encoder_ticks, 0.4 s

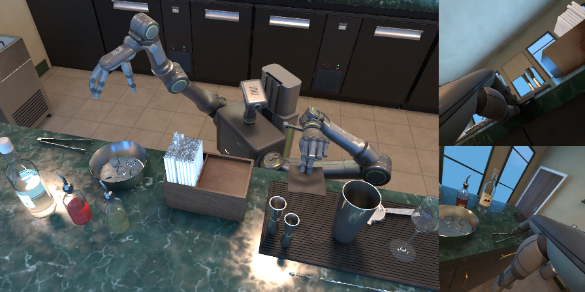R joints 137 19 27 17 -110 21, 637 -38 1265, 23 10 -97, 97 2 24, 114, tips 18 -13 147, 25 124 148, 5 125 149, -15 125 145, -33 123 122. L joints 81 142 138 84 -100 66, 197 508 1117, 57 62 -54, -36 -40 -84, 0, tips 18 -45 149, 28 -58 149, 7 -59 150, -12 -48 73, -25 -47 66. Torso joints 276. Camera 843 995 1958, -38 -61 -70, -85 53 0
3609,2260,2350,2245,800,2288,114,18,-13,147,25,124,148,5,125,149,-15,125,145,-33,123,122,2974,3663,3620,2999,906,2796,0,18,-45,149,28,-58,149,7,-59,150,-12,-48,73,-25,-47,66,276

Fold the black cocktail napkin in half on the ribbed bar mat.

3609,2260,2350,2245,799,2288,114,18,-13,147,25,124,148,5,125,149,-15,125,145,-33,123,122,2941,3677,3573,3023,919,2779,0,19,-65,143,25,-49,146,6,-50,145,-11,-49,68,-25,-48,62,276
